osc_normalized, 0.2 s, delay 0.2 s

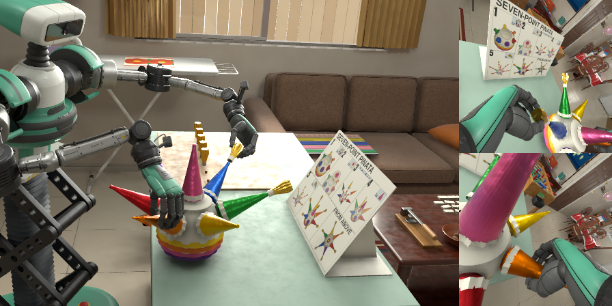R 563 -272 160, -8 -17 -98, 96 -27 -3, 32, tips 15 22 124, 21 71 125, 4 68 125, -12 64 121, -27 65 110. L 642 131 220, -11 -94 -32, -90 -4 43, 21, tips 15 -29 125, 21 -66 126, 4 -63 125, -13 -59 121, -28 -61 109. Base. Camera 977 -1318 801, -22 90 -37, 96 27 7

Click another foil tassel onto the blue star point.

[0.000, 0.000, 0.000, 0.000, 0.000, 0.000, 0.65, 0.000, 0.000, 0.000, 0.000, 0.000, 0.000, 0.000, 0.000, 0.000, 0.000, 0.000, 0.000, 0.000, 0.000, 0.000, -0.004, -0.023, -0.012, 0.000, 0.000, 0.000, 0.87, 0.000, 0.000, 0.000, 0.000, 0.000, 0.000, 0.000, 0.000, 0.000, 0.000, 0.000, 0.000, 0.000, 0.000, 0.000, 0.000, 0.000, 0.000]
